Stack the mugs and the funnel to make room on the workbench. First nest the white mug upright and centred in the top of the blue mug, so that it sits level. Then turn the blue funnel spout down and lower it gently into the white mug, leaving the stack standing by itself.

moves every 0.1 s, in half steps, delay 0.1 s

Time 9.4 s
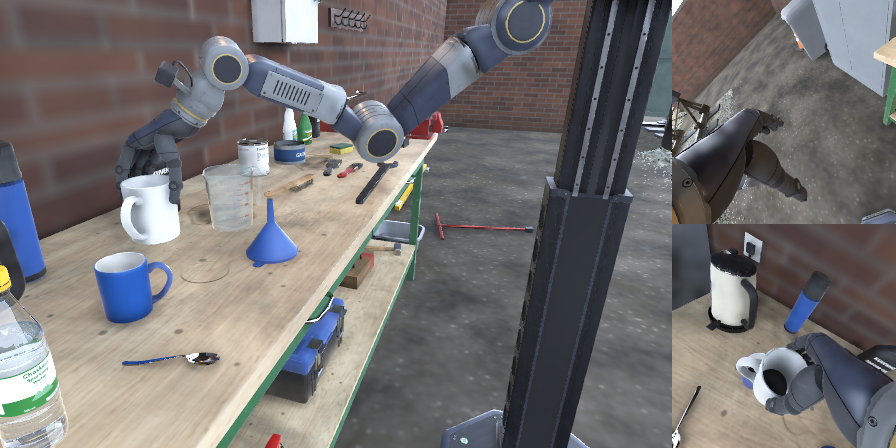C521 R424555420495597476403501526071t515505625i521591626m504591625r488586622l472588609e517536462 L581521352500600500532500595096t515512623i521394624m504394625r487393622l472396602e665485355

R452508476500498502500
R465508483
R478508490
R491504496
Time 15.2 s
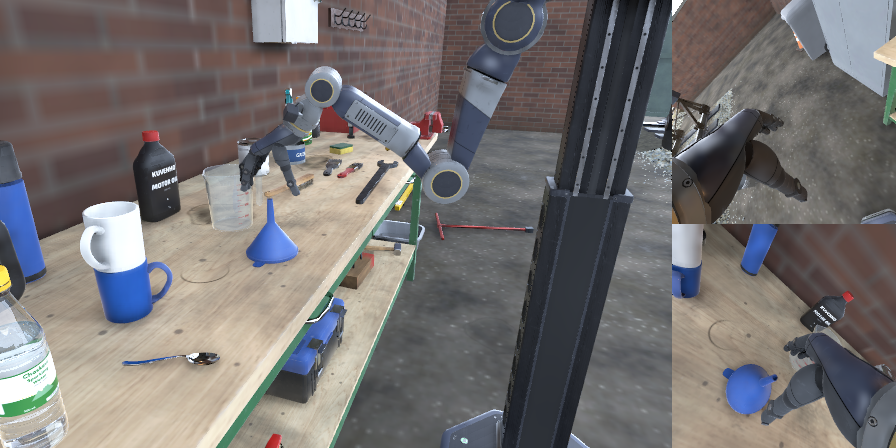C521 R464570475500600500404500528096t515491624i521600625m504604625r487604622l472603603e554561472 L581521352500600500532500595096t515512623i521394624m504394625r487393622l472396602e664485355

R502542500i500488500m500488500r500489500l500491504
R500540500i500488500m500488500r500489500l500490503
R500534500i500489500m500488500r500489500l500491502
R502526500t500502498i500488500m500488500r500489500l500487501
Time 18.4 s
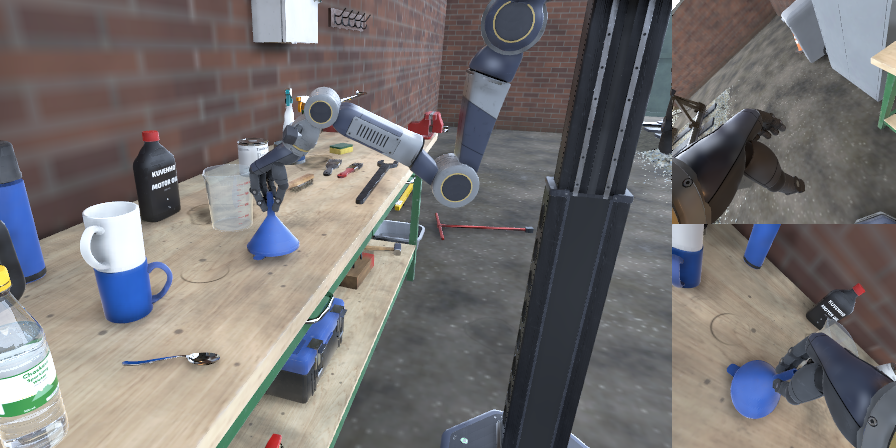C521 R463577474500600500404500528008t516533624i521556625m504558626r487551621l472553609e559562470 L580522353494600502531500595080t515501624i521407626m504405625r488405622l472404607e665486355

R517428477486492497500 L487506512510496531500t500488500i500511500m500512500r500512500l500510502
R528438459478486496500 L485508513512496533500t500487500i500511500m500512500r500512500l500512501
R535454448472484497500e488496508 L485508515512496535500t500489500i500511500m500512500r500512500l500512500e528544501
R538468442468482496500t500515496i500491497m500492497 L485508515512494535500t500490500i500511500m500511500r500511500l500511500e528546503
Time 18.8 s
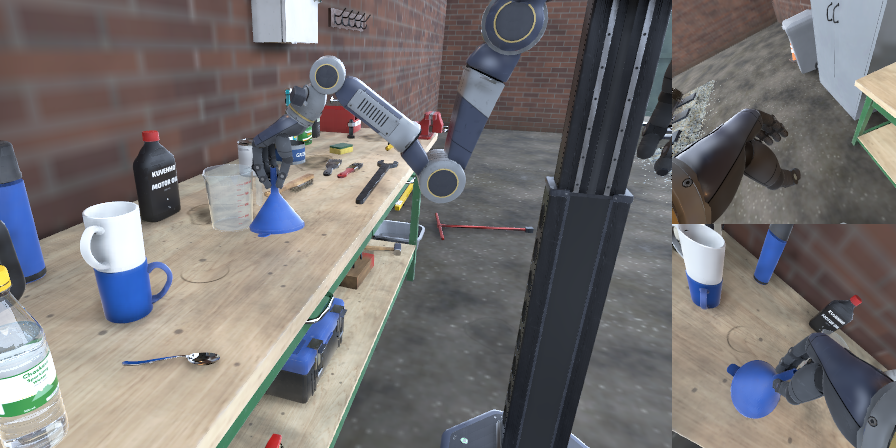C521 R467562467502599489402504521008t516533624i521556625m504558626r487551621l472553609e552560471 L576523355472596510528499596050t515486625i521421626m504421625r488420622l472418609e670495355

R540478443466482495500t500517494i500490496m500492496 L487508516513494535500t500493500i500506500m500505500r500505500l500504500e527550507
R538478442466482495500t501519493i499489496 L485508515513496535500t500498500i500504500m500504500r500503500l500503500
R536478440468482496500i499490496m501492496 L485508515512496535500t500501500m500501500
R536478440468482496500 L485510515512494535500t500496499i500504499m500503499
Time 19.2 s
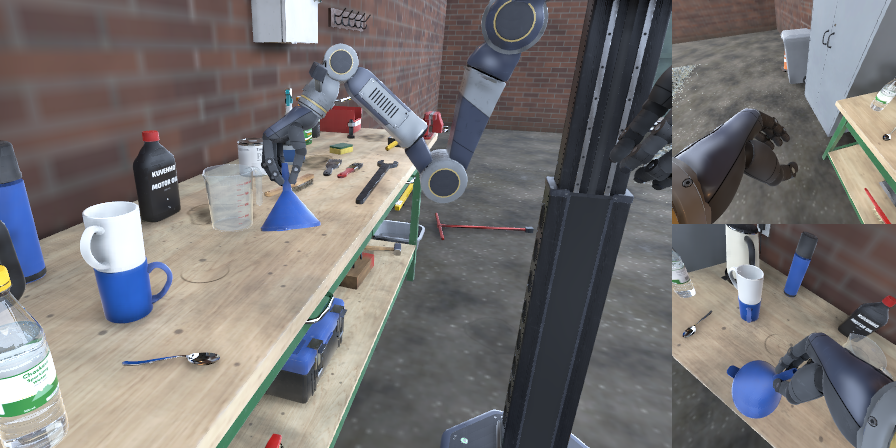C521 R475557453508594466401511506008t515534624i521556625m503558626r487551621l472553609e553560471 L571525359448584517525497597034t515478625i521430626m504429625r488428622l472426609e676505356

R538480440466482495500t501517494i499489496m501491496 L485510515513494535500t500498500i500500499m500501500r500501500
R538480442466482495500 L485510515513496535500t500496500i500502500m500501500e519564526
R538478442468482496500 L485510515512496535500t500500501i500498500m500499500e517560528
R538478440468482496500 L483510515512494535500e512564535
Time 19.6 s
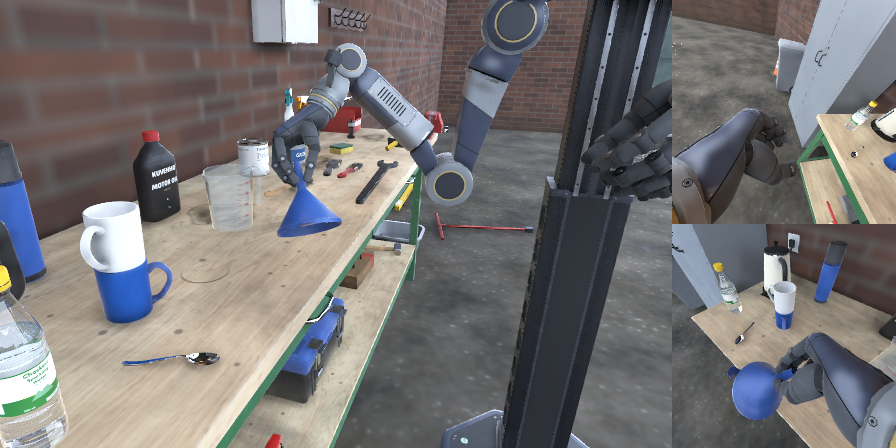C521 R483553441516584448401513491008t515534624i521556626m503558626r487551621l472553609e556561469 L567526362430568521523494597030t515476624i521431625m504430625r488429622l472427609e680519361

R536480440466482495500 L482510517512494535500t500501500e508568542
R536480440466482495500 L482510517512494535500
R536480440466482495500 L482512517514496533500
R536480440468482496500 L482512517512496533500
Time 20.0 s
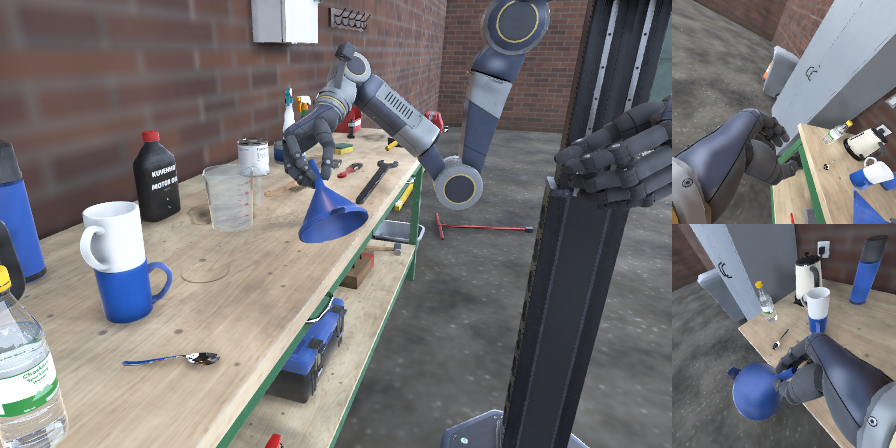C521 R492548425528566431405512473008t515534624i521556626m503558626r487551621l472553609e560562467 L561528365412542523521491597031t515476625i521430625m504430625r488430622l472427609e682534370

R536480440468482496500 L485510515510494531500
R537482438466482495500 L487510514511496527500
R537482438466482495500 L489508512508496522500e497538546
R537480438468482496500 L492506509506496520500
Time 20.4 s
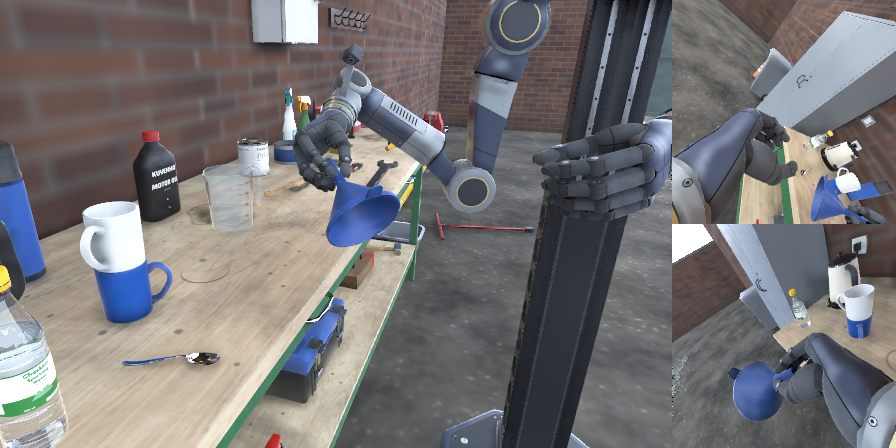C521 R500543411540547421410507458008t515534624i521556626m503558626r487551621l472553609e565563465 L557530368405521523520487597031t515476625i521430625m504430625r488430622l472427609e682548383

R537480438468482496500 L495504507505498515500
R537482438466482495500 L497502506504498511500
R537482438466482497500 L499500504
R537482438468484496500
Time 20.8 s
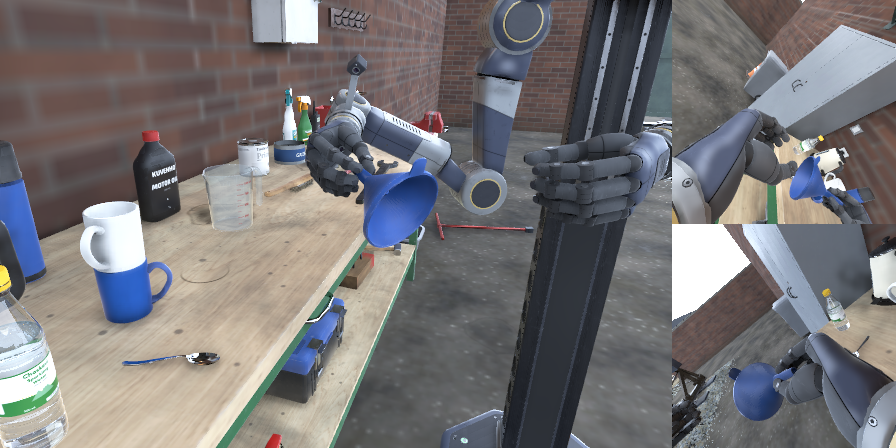C521 R508538397553526419417498445008t515534624i521556626m503558626r487551621l472553609e569564464 L555530369403510521520486597031t515476625i521430625m504430625r488430622l472427609e681553391

R533482443472486497500
R530484451474486497500
R524486460478488498500
R521490467482492499500
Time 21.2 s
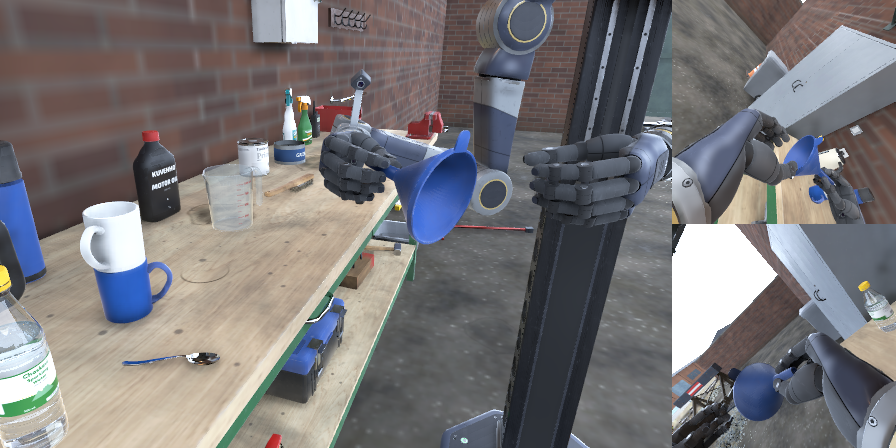C521 R515534385562508422423487437008t515534624i521556626m503558626r487551621l472553609e571564464 L555530369403510521520486597031t515476625i521430625m504430625r488430622l472427609e681553391

R517492475488494498500
R514494482492494498500
R508496491494498499500
hold
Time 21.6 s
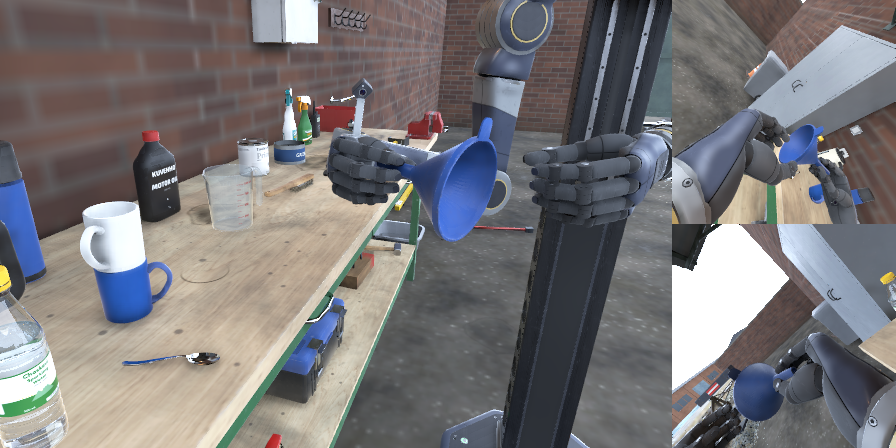C521 R517533380566501425426483435008t515534624i521556626m503558626r487551621l472553609e571564464 L555530369403510521520486597031t515476625i521430625m504430625r488430622l472427609e681553391

R502498502500500500500
hold
hold
hold
R504498503 L504498503
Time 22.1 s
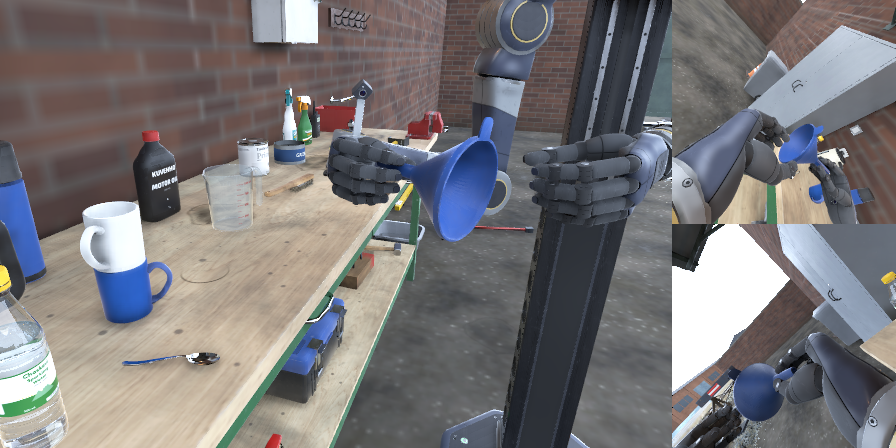C521 R518533380566500425426483435008t515534624i521556626m503558626r487551621l472553609e571564464 L555530369403510521520486597031t515476625i521430625m504430625r488430622l472427609e681553391

hold
L504498503
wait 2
L493498507504498503500t500497499i500499500r500502500l500502500
L481500513505496505500t500491498i500503500m500502500
L468504516507492507500t500498499i500499500m500500501l500502500
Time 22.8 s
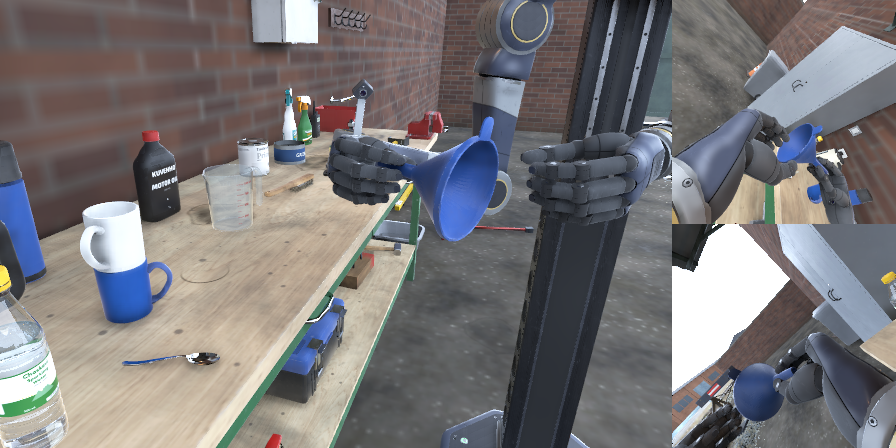C521 R518533380566500425426483435008t515534624i521556626m503558626r487551621l472553609e571564464 L554530370403510521519485597031t515476624i521430625m504430625r488430622l472428609e680554392

Rm501490495 L458504518507492507500t500492499i500504500m500502500
L458504516506496503500t500504501i500501500
L463502511t500497500i500503500m500502499
L472500507t500505501i500500501m500501500e474490487
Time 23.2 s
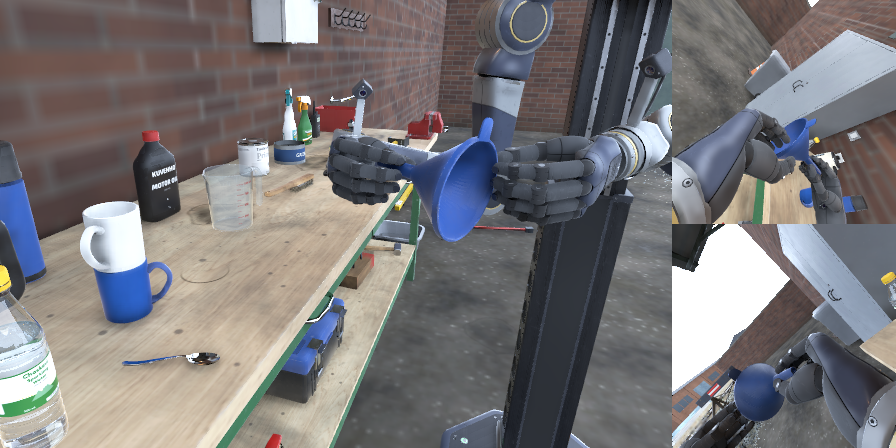C521 R517533380566500425426483435007t515534624i521556626m503558625r487551621l472553609e571564464 L545531373402505517516481597023t515471624i521432625m504432625r488431622l472430609e671556395

L483498505500498502500e482492488
L493498503i500499500e491496494
L500498502500500500500e496500497
hold
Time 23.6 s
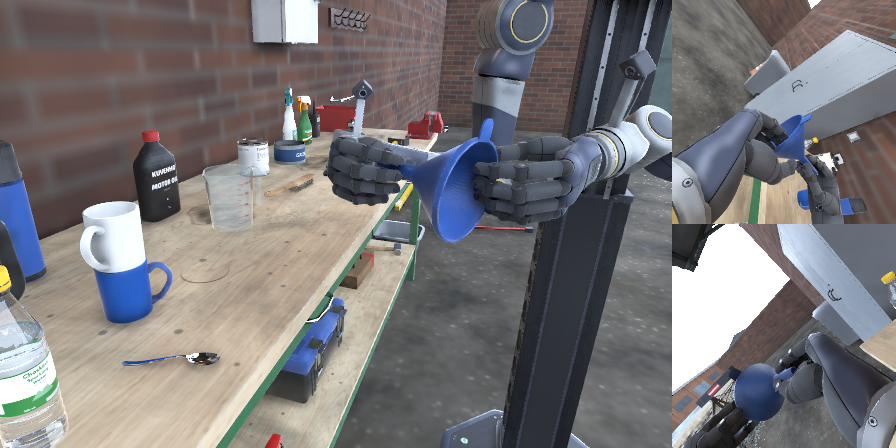C521 R517533380566500425426483435007t515534624i521555626m503558625r487551621l472553609e571564464 L541531374401504516515481597026t515474624i521432626m504432625r488432622l472430609e667554393

L504498503
hold
hold
L504500501
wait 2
Rt500516494i499489495
hold
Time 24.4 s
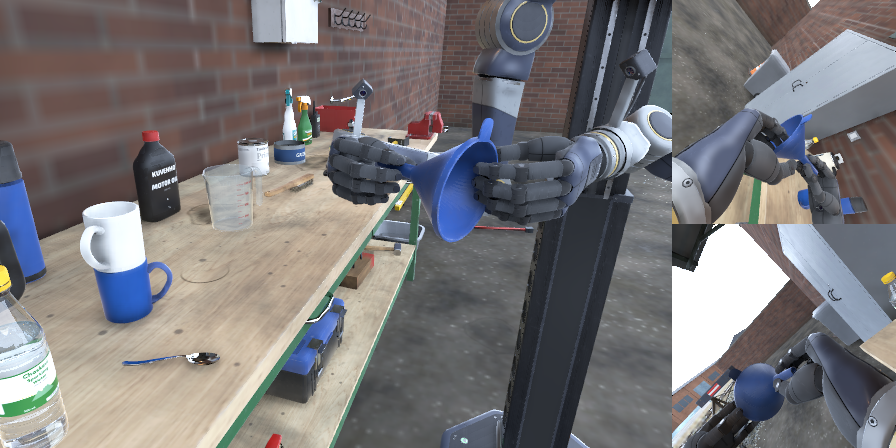C521 R517533380566500425426483435007t515534624i521555626m503558625r487551621l472553609e571564464 L541531374401505516515481597027t515474624i521432625m504432625r488432622l472430609e667554393

hold
Lt500496500i500505500m500505500r500505500l500505500
hold
Lt500496500i500505500m500505500r500505500l500505500
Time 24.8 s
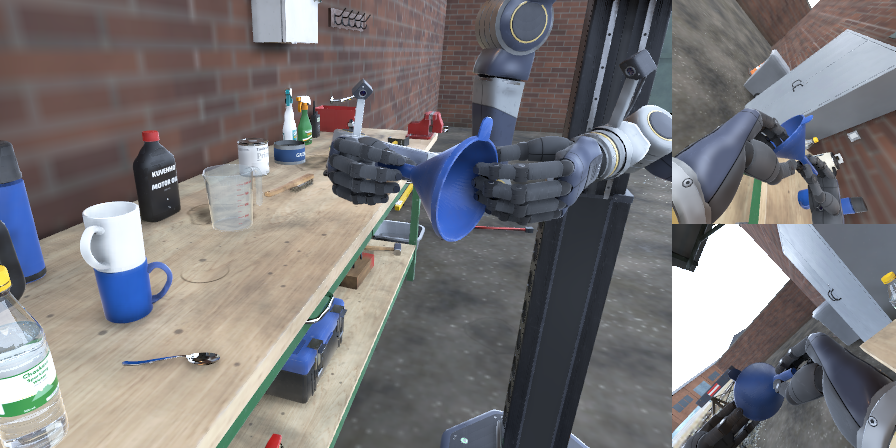C521 R517533380566500425426483435008t515533624i521554625m503557625r487551621l472553609e571564464 L541531374401505516515481597025t515473624i521433625m504433625r488433622l472431609e667555393

Lt500496500i500505500m500505500r500505500l500501500
Li500505500m500505500r500505500
Lt500496500i500505500m500505500r500505500
Lt500496500i500505500m500505500r500505500
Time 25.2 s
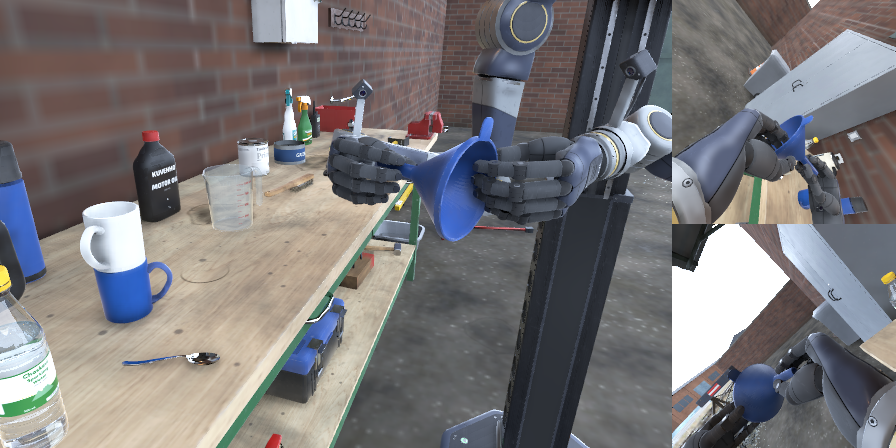C521 R517533380566500425426483435008t515533624i521555625m503558625r487551621l472553609e571564464 L541531373401505516515481597013t515468624i521440625m504440625r488440622l472434609e667555393

Lt500496500i500505500m500505500r500505500
Lt500496500i500505500m500505500r500501500
Lt499496500i500505500m500505500
Lt500498499i500502499m500500499r500502499l501501500
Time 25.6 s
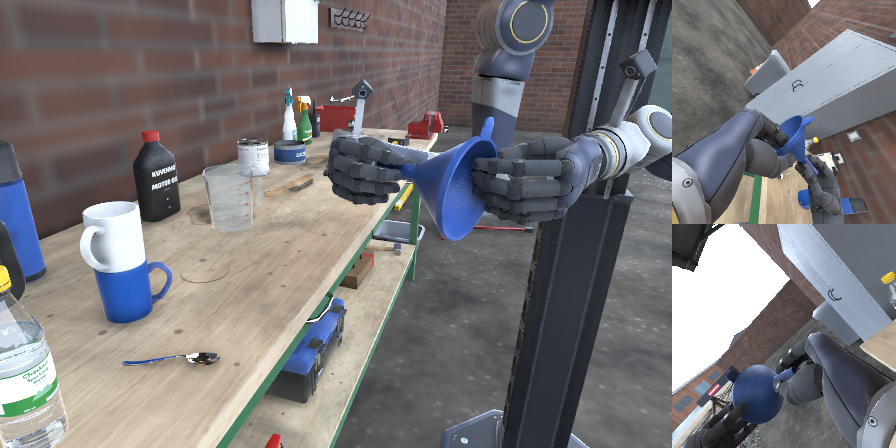C521 R517533380566500425426483435008t515533624i521555625m503558625r487551621l472553609e571564464 L541531373401505516515481597003t516464624i521445626m504446625r487444622l472434609e667554393

Lt501492497i500504498m500501499r500502499
Rt502517495 Lt502486495i499506497m500502498r500502499l500501500
Lt501485494i499508496m500503498l500501500
Lt501486495i499509497m500504498
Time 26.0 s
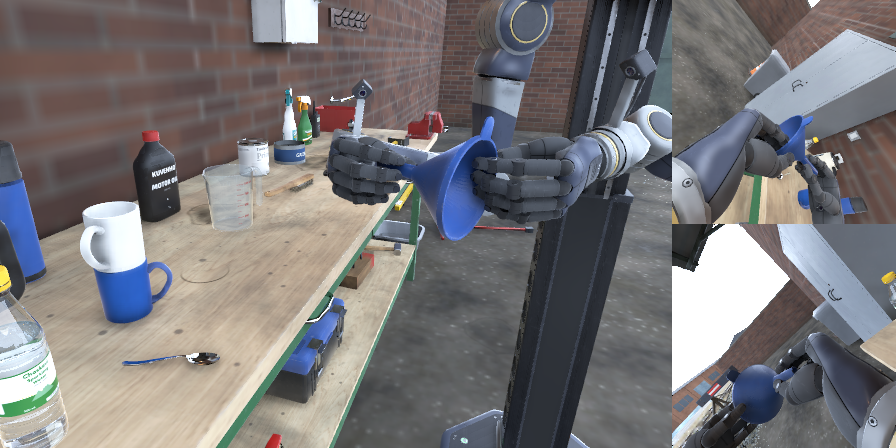C521 R517533380566500425426483435008t515533624i521555625m503558625r487551621l472553609e571564464 L541531374401505516515481597001t516462624i521446626m504447625r487444622l473435609e667555393

Lt501489496i500508497l500501500
Lt501492497i500507497m500503499
Li500507497l500501500
hold
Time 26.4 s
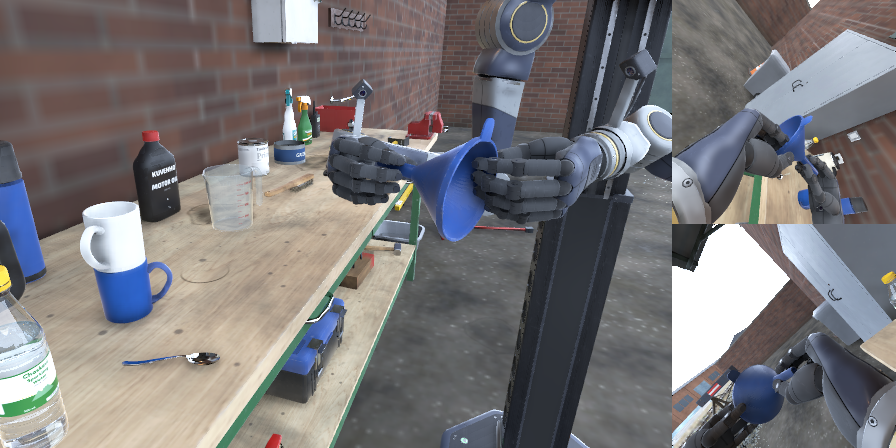C521 R517533380566500425426483435008t515533624i521555625m503557625r487551621l472553609e571564464 L541531373401505516515481597000t516462624i521446626m504447625r487444621l472436609e667554393

Rt500509497i500495498m501495498 Li499506498l500501500
R502498500498500502500t500499500i500499500m500499500
Rt500498500i500501500m500501500r500502500l500502500
Rt500498500i500503500m500503500r500503500l500503500
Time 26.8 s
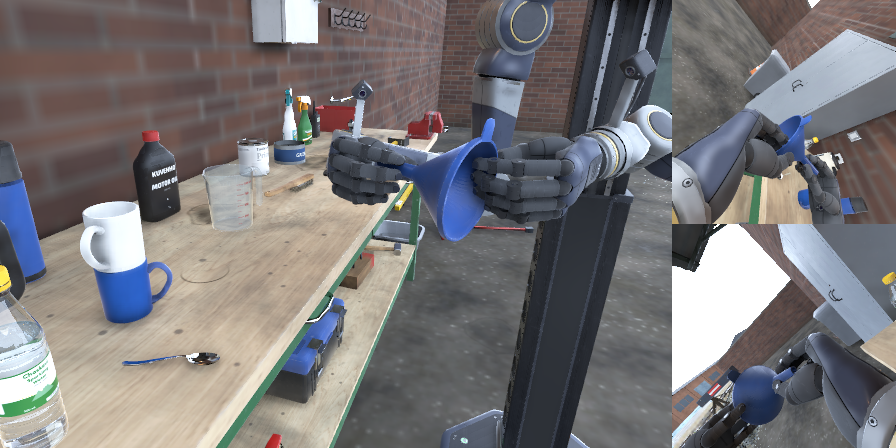C521 R517533380566500425426482435010t515531624i521556625m503558626r487551621l472553609e571564464 L541531374401505516515481597000t516462624i521446625m504448625r487445621l472436609e667554393

R497498507t500497500i500504500m500504500r500505500l500505500
R484496521t500493500i500510500m500508500r500508500l500510500 Lt500491497m501502499l500501500
R469492535500500502500t500487500i500517500m500513500r500518500l500522500
R456488546499498506500m500512500l500517500
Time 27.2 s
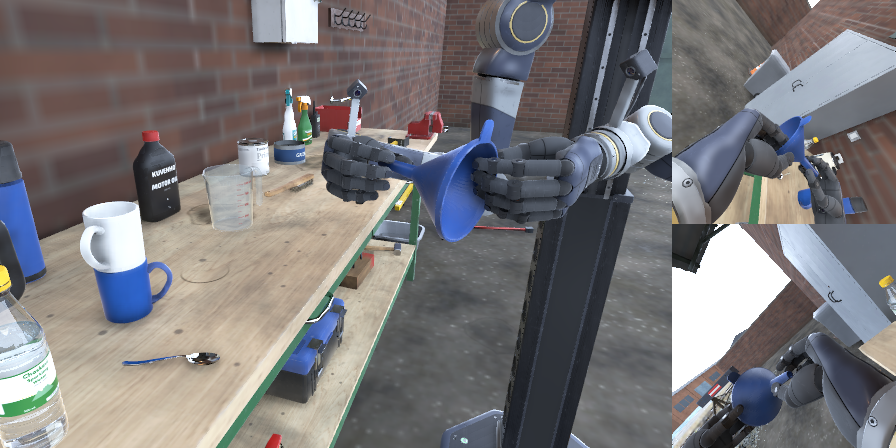C521 R515532382566500425426482435023t515526624i521563625m503565625r487558621l472562609e569564463 L541531374401505516515481597000t516462624i520446625m504448625r487445621l472437609e667555393

R461484541500496512500t500495500l500512499 L504500501496502499500
R481478523500494522500r500507500 L507498497488506498500
R497476504499492528500e458490504 L507498493480510496500
R505474497498490530500l501500500 L510496492474514495500
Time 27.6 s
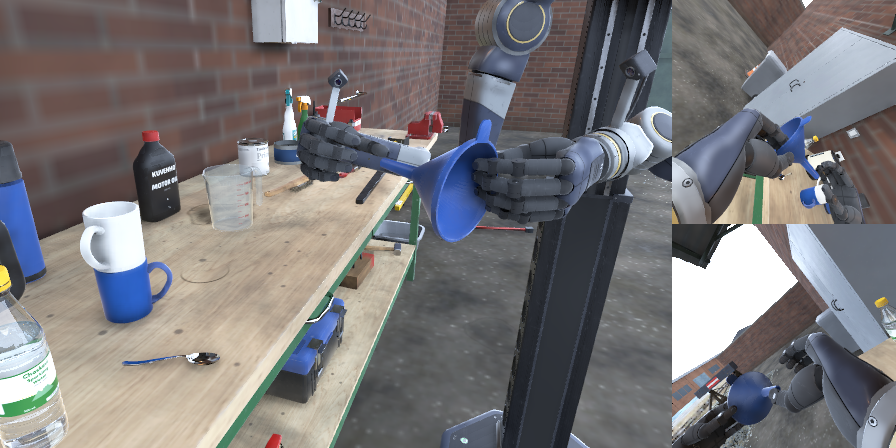C521 R508529389568507427431473433041t515518624i521575625m503574626r487574621l472578609e561563463 L541531373402507519518487597000t516462624i520446625m505448625r487445621l472437609e668554393

R507474497498490530500 L512498490471516494500
R507474497498490530500 L510496490467516492500
R507474497498490530500 L510496490467516492500
R506474499498490530500 L510496490467518493500e525454444
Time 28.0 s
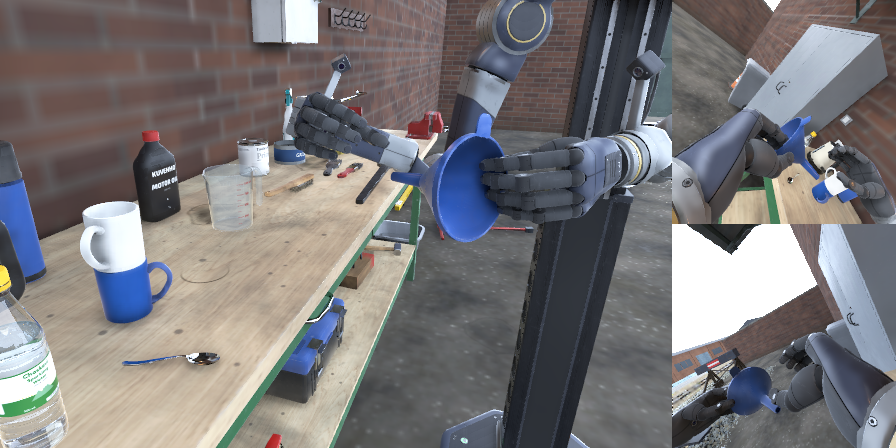C521 R508524388570522432445457428041t515518624i521575625m503575626r487576621l473577609e553561463 L543531371405518527529507595000t516462624i520446625m505448625r487445621l472437609e672550385

R506474499496490530500 L510498490467518493500e524448441
R506474499496490530500 L512498490467516492500
R507476497498492530500 L512498492467516492500
R507476497498492530500 L510496492467518492500
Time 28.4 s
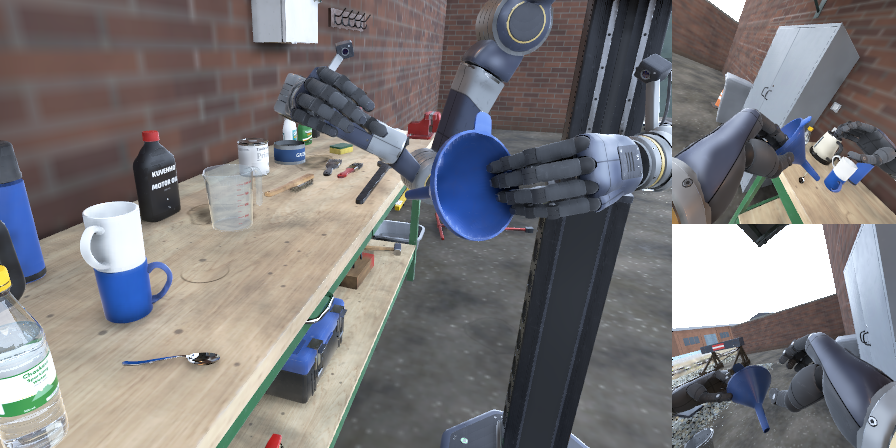C521 R509520388569535436459446426041t515518624i521575625m503575626r487576621l473577609e545558462 L544531369410529533540526588000t516462624i520446625m505448625r487445621l472437609e678539373

R513480496499490528500 L510496492467518493500
R522488494499490528500 L510496492467516493500
R528494491498490530500 L509496494467516492500
R533500490498490530500 L510496492467518492500
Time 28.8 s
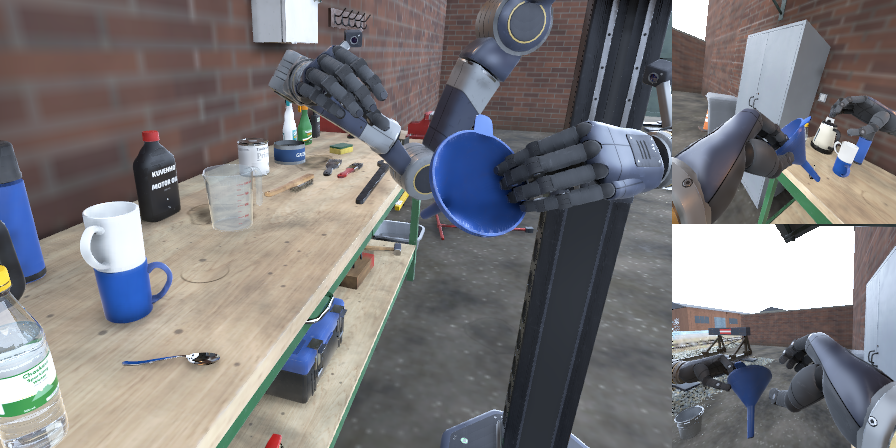C521 R511517386563551441479438425041t515518624i521575625m503575626r487576621l473577609e539555461 L546532367418545535554545571000t516462624i520446625m505448625r487445621l472437609e680527365

R534502490498490530500 L510496492467518493500
R537504489498492530500 L509496494467516493500
R537504489498492530500 L509496494467516492500i500508498m500501500l500501500
R537504489496490530500e498498502 L509496494467518492500
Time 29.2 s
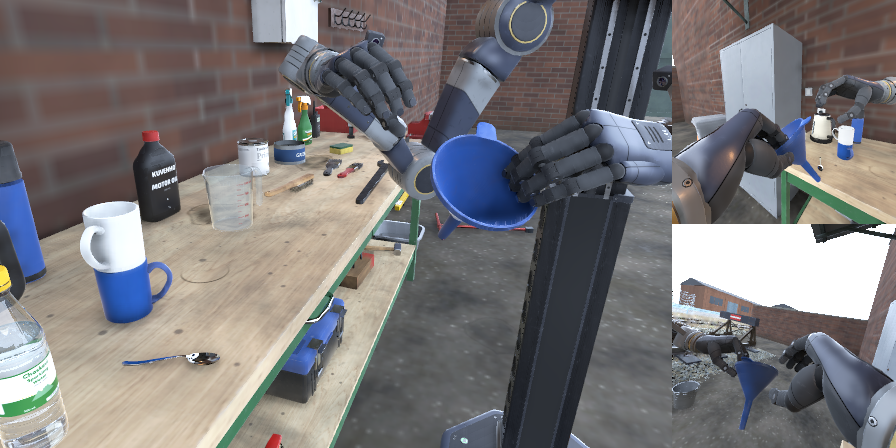C521 R518519384554563444500434425041t515518624i521575625m503575626r487576621l473577609e538554460 L548532365425558532565557550000t516462624i520446625m505448625r487445621l472437609e681514359

R536504491496490530500 L509496494467518493500
R536504491498490530500 L509498494467516493500
R537504489499490528500 L511496494467516492500
R534504490499492526500 L511498494467518492500
